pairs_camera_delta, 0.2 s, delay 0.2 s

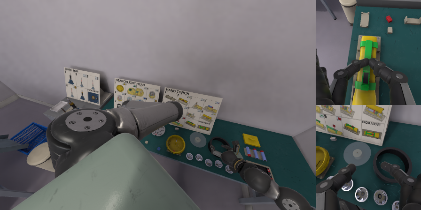R 353 246 615, -5 -12 99, 100 -4 4, 49, tips 0 -34 145, 23 103 129, 0 32 147, -23 100 131. L -382 148 816, -62 43 66, 30 -65 70, 0, tips 0 9 145, 23 -96 135, 0 -5 146, -23 -91 138. Base. Head 46 46. Camera 765, 0 -69 -72

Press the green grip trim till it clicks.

R: position x=+0 y=+0 z=+0 rotation rx=-0.1 ry=+0.0 rz=+0.0 grip=+1 thumb thumb_x=+0 thumb_y=+0 thumb_z=+0 index index_x=+0 index_y=+0 index_z=-1 middle middle_x=+0 middle_y=-1 middle_z=+0 ring ring_x=+0 ring_y=+2 ring_z=-2 | L: position x=+3 y=+12 z=+12 rotation rx=-0.2 ry=+0.6 rz=-0.4 thumb thumb_x=+0 thumb_y=-1 thumb_z=-2 index index_x=+0 index_y=+4 index_z=+2 middle middle_x=+0 middle_y=+3 middle_z=-1 ring ring_x=+0 ring_y=-3 ring_z=-2 | base forward=+0 left=+0 turn_left=+0.0
